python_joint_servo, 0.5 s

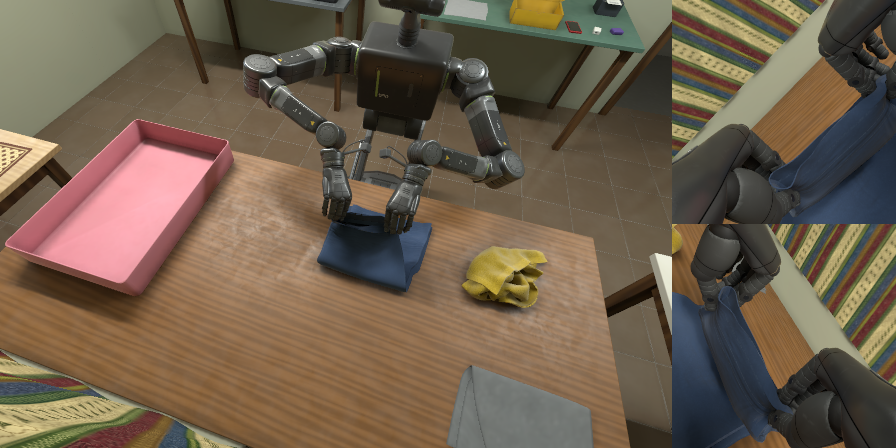R joints 110 33 -103 102 49 -48 54, 608 -52 119, 31 0 -95, 81 53 26, 0, tips 17 38 124, 22 52 126, 3 47 125, -12 47 122, -28 49 109. L joints 73 32 -57 108 29 -80 47, 604 99 119, 31 0 -95, -93 20 -30, 0, tips 16 -35 124, 22 -51 126, 3 -49 126, -13 -47 122, -27 -48 109. Torso joints 186. Base. Camera 1144 89 870, -55 -15 -82, -30 96 2
right.servo_j([1.913, 0.582, -1.806, 1.780, 0.859, -0.841, 0.949])
right.gripper.move(0.000)
right.move_thumb(0.017, 0.038, 0.124)
right.move_index(0.022, 0.052, 0.126)
right.move_middle(0.003, 0.047, 0.125)
right.move_ring(-0.012, 0.047, 0.122)
right.move_little(-0.028, 0.049, 0.109)
left.servo_j([1.268, 0.558, -0.993, 1.883, 0.500, -1.392, 0.828])
left.gripper.move(0.000)
left.move_thumb(0.016, -0.035, 0.124)
left.move_index(0.022, -0.051, 0.126)
left.move_middle(0.003, -0.049, 0.126)
left.move_ring(-0.013, -0.047, 0.122)
left.move_little(-0.027, -0.048, 0.109)
torso.move(0.186)
base.move(0.000, 0.000, 0.000)

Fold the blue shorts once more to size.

right.servo_j([1.911, 0.579, -1.808, 1.771, 0.864, -0.837, 0.943])
right.move_thumb(0.022, 0.079, 0.099)
right.move_index(0.018, 0.024, 0.111)
right.move_middle(0.006, 0.035, 0.118)
left.servo_j([1.268, 0.556, -0.993, 1.875, 0.502, -1.388, 0.824])
left.move_thumb(0.022, -0.079, 0.099)
left.move_index(0.017, -0.023, 0.111)
left.move_middle(0.005, -0.035, 0.118)
base.move(-0.047, 0.000, 0.000)
